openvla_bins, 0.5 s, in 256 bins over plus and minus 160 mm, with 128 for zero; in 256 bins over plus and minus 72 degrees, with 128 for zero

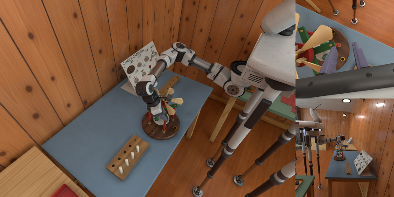R 86 89 913, 45 59 67, 4 73 -68, 34. Base. Camera 990, 0 -70 -72

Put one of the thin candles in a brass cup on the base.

105 168 128 133 84 67 78 128 128 128
